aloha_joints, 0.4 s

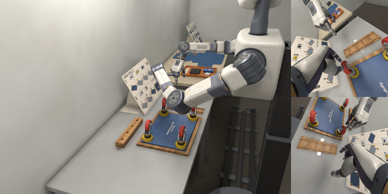R joints 38 64 -40 97 86 -78 -46, 489 -359 185, -9 -23 -97, 35 90 -25, 52, tips 15 1 125, 15 93 125, 6 44 74, -10 40 66, -21 39 59. L joints 52 -1 -57 70 62 -71 -34, 530 -154 160, -1 0 -100, -5 100 0, 5, tips 15 -32 125, 16 -61 125, 7 -44 74, -10 -40 66, -21 -39 60. Torso joints 801. Base. Camera 88 1218 847, 35 -83 -44, -93 -37 -4
[0.914, -0.024, -0.992, 1.222, 1.090, -1.242, -0.592, 0.06, 0.015, -0.032, 0.125, 0.016, -0.061, 0.125, 0.007, -0.044, 0.074, -0.010, -0.040, 0.066, -0.021, -0.039, 0.060, 0.670, 1.110, -0.695, 1.700, 1.504, -1.368, -0.811, 0.54, 0.015, 0.001, 0.125, 0.015, 0.093, 0.125, 0.006, 0.044, 0.074, -0.010, 0.040, 0.066, -0.021, 0.039, 0.059, 0.801, 0.000, 0.000, 0.000]

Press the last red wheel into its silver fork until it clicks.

[0.920, -0.023, -1.060, 1.135, 1.138, -1.147, -0.645, 0.06, 0.015, -0.032, 0.124, 0.015, -0.061, 0.125, 0.007, -0.044, 0.074, -0.010, -0.040, 0.066, -0.021, -0.039, 0.060, 0.671, 1.106, -0.695, 1.693, 1.505, -1.369, -0.815, 0.54, 0.015, 0.001, 0.125, 0.015, 0.092, 0.125, 0.006, 0.044, 0.073, -0.010, 0.040, 0.065, -0.021, 0.039, 0.058, 0.801, 0.000, 0.000, 0.000]
